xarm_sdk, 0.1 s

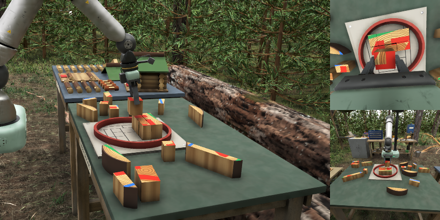R 552 9 147, 17 -2 -98, -8 -100 1, 56. Base. Camera 170 -1289 497, 35 89 -28, 93 -36 4
arm.set_servo_cartesian([552.2, 9.2, 147.2, 179.7, -10.0, -4.6])
arm.set_gripper_position(432)
base.move(0.0, 0.0, 0.0)

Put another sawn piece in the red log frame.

arm.set_servo_cartesian([529.6, 29.5, 142.2, 180.2, -10.0, -1.2])
arm.set_gripper_position(355)
